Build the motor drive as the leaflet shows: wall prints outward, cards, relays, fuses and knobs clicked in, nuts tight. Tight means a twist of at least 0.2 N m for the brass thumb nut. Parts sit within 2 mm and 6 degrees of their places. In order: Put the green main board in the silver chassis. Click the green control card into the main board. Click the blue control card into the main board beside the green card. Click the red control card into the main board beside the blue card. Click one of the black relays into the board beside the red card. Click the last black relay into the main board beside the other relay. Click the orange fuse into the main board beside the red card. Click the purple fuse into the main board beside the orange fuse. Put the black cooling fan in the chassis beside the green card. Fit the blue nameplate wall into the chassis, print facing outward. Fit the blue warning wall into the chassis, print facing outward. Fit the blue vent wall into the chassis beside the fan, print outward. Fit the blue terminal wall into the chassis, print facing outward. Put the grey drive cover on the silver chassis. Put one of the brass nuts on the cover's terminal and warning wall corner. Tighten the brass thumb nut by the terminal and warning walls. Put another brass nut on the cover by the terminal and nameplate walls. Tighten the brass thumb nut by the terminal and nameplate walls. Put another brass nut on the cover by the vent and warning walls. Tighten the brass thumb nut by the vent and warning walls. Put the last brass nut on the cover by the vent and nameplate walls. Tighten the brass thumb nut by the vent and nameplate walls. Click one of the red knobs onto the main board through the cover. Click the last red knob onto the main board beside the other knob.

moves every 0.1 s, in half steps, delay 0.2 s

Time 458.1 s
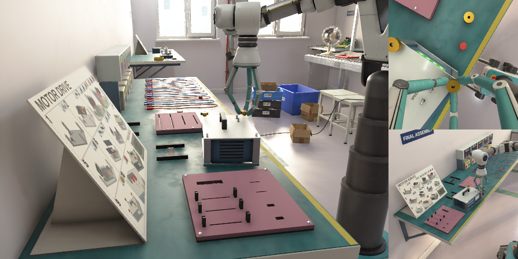C519 R541564489500600500600500499019t500484698i514506698m486509699e551496577

R501496497499646503500
R501496497501646502500
R501496497501638502500
R501496497500598500500i475494490m521483490
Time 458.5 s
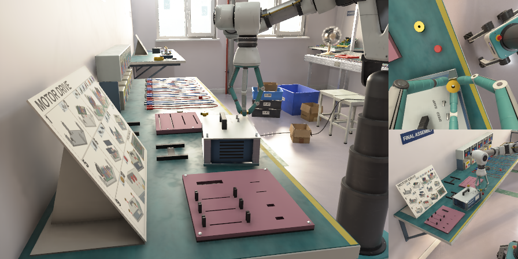C519 R541564489500600500564500423019t500484698i513507698m486509699e552500576

R501496497498552501500
hold
hold
hold
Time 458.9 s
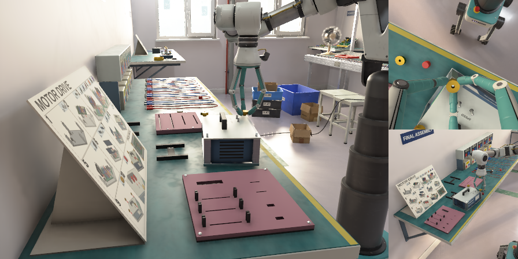C519 R541564489500600500506500400019t500484698i513507698m486508699e554504575

R499496498501496502500t500511496i481495493m517488493
R499496498501486502500t500504499i494498498m506496498
R499496498502446499500t500499500i501500500m499500500
R499496498502400499500t500499500i501501500m499501500
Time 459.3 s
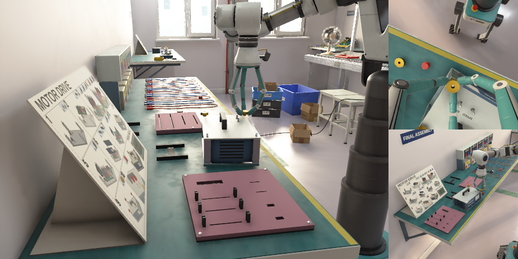C519 R541564489500600500505500400019t500483698i513507698m486508699e554504576

R501498497502366499500t500499500i501501500m498501500
R503498497500354500500t500498500i501500500m498502500e491468510
R504498499500352500500t500497500i502500500m497502500
R502498499500352500500t500497500i502499499
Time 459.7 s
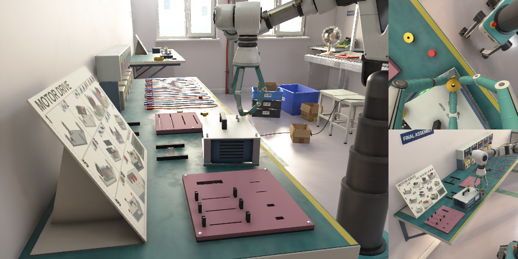C519 R541564489500600500559500419025t500481698i515510699m484509699e552501576

R502498499500350500500t500499500i501500499
R504498499500350500500t500499500i502501500m499501500
R504498499500350500500
R504498499501352502500i502502501m499501500
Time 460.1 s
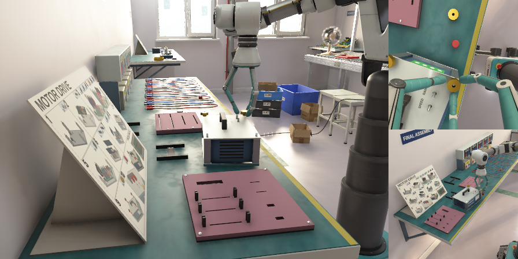C519 R541564489500600500600500495029t500478698i517510698m481511699e551496576

R504498499501352502500t500499501i502502501
R504496499501352502500t500498501m499501501
R504498499502350499500
R502498499502350499500i501500500m499500500
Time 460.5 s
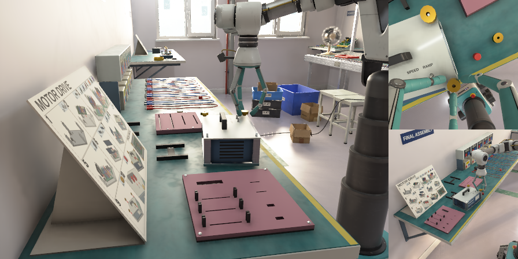C519 R541564489499600500567500574033t500477699i520512699m480512699e550493577

R502498499502350499500e495476504
R502498499500352500500
R502496499500352500500
R504498499500352500500
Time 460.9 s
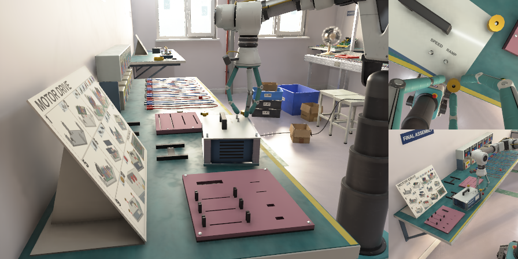C519 R541564489500600501484499599035t500476699i521512699m479512699e549489577

R502498499502350499500
R502498499502350499500
R502496499500350500500
R504498499500352500500
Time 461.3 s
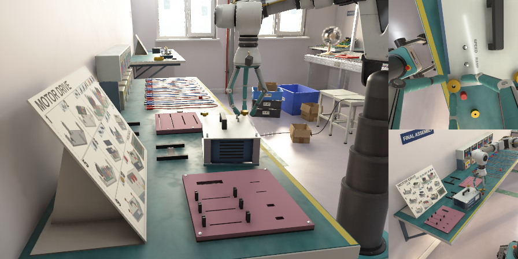C519 R541564489500600500413499550035t500476699i521512699m479512699e548486577

R504498499500352500500
R502498499502352499500e496480501
R499496498502350499500
R502498499502358499500
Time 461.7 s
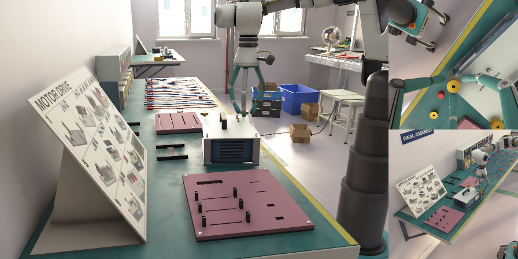C519 R541564489500600500407500464035t500476699i521512699m479512699e548484577

R502498499500400500500
R504498499500448500500
hold
hold
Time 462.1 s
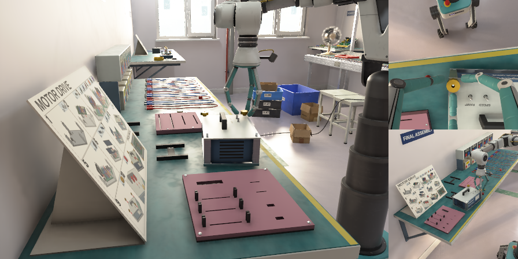C519 R541564489500600500456500410035t500476699i521512699m479512699e547481576

hold
R502498499500504500500t500502500i498499500m502499500
R502498499500508500500t500505500i496498500m504498500
R502498499500518500500
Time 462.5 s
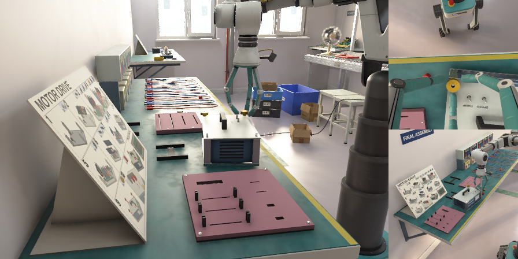C519 R541564489500600500459500409035t500476699i521512699m479512699e547480576

R504498499500532500500t500505500i496498500m504498500
R504498499500570500500t500504500i496498500m504498500
R504498499500606500500t500503499i496498499m504498499
R504498499500632500500t500508497i489494496m510494496
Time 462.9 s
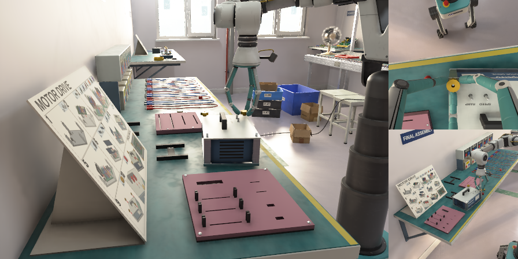C519 R541564489500600500447500415024t500482699i516509699m484509699e547481577

R501498497501642502500t500513495i483491493m515490493
R502498499501646502500i483493494e504510505
R502498499499646503500i484494494m514490494
R502496499498646501500i483495495
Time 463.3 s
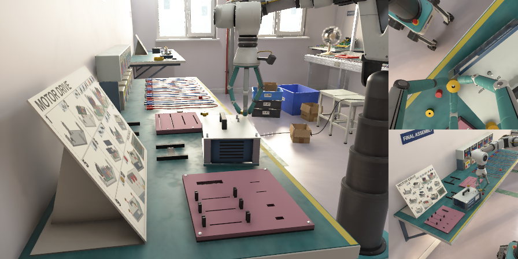C519 R541564489500600501403500476019t500484698i515506698m486509698e547483577

R502496499498646501500m513489495
R502498499500648500500
R502498499500648500500
R504498499500646500500i483496494
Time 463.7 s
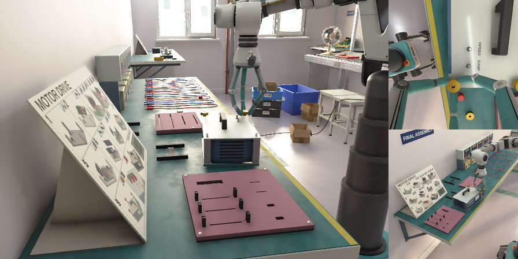C519 R541564489500600500419500559019t500484698i514506699m486509698e548485577

R504498500500646500500t500512496i481495493m516488493
R504496500500646500500t500510497i483496494m514489494e506514504
R504498499500646500500t500512496i481494493m517488493
R506498498500646500500t500514495i479493492m519487492
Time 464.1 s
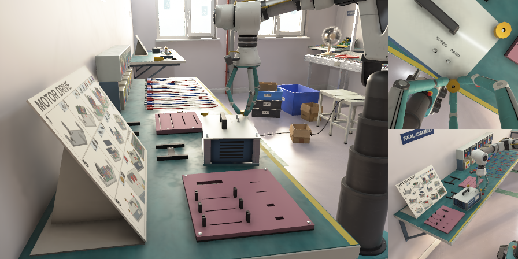C519 R541564489500600500493500600019t500484698i514507699m486508699e549489577

R506498498500646500500t500516494i477492490m522485490
R506498498500646500500
R506496498500646500500t500516495i477492491
R505496496500646500500
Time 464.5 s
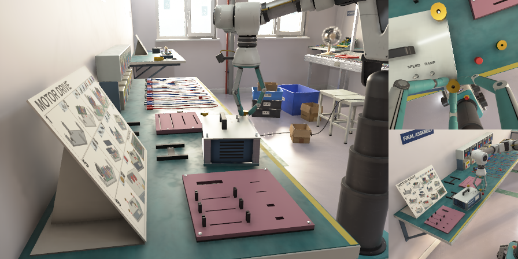C519 R541564489500600500572500569019t500485698i513507698m485508699e550492577

R505496496501646502500
R505498496501646502500e507518502
R505496496498646501500
R502496495498646501500
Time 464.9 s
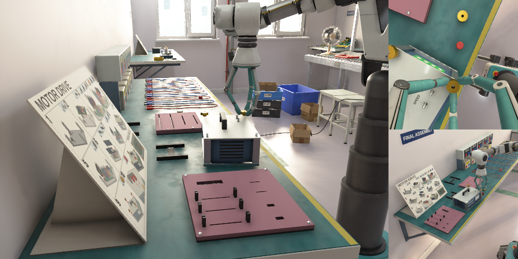C519 R541564489500600501599500489019t500485698i513507698m485508699e551496577

R502496495498646501500
R502498495500646500500
R500496496500638500500i476493491
R500496496500598500500
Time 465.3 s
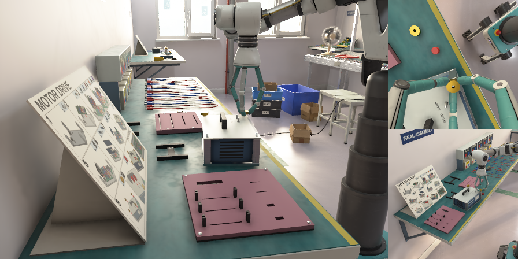C519 R541564489500600500555500417019t500485698i513507698m485508699e552500576

hold
hold
hold
hold
